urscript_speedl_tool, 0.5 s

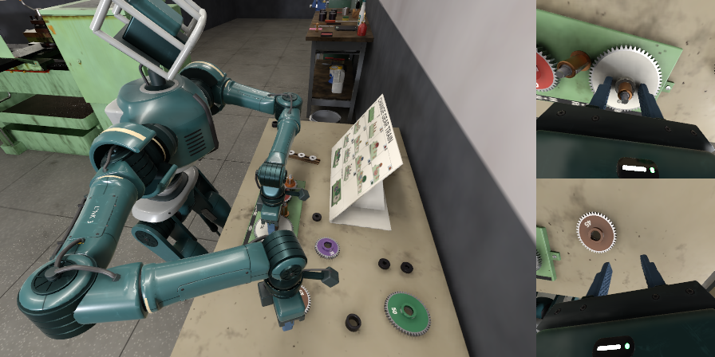R 14 577 235, 0 100 0, 25 -1 -97, 51. L -2 645 512, 0 100 0, -21 0 -98, 46. Base. Camera 687, -2 66 75, 100 3 0

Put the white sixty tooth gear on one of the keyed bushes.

speedl(in_tool([0.000, 0.000, 0.000, 0.00, 0.00, 0.00]), a=5) # right
rq_move(138) # right
speedl(in_tool([0.000, -0.002, -0.042, 0.00, 0.00, 0.00]), a=5) # left
rq_move(140) # left
set_base([0.000, 0.000, 0.000])
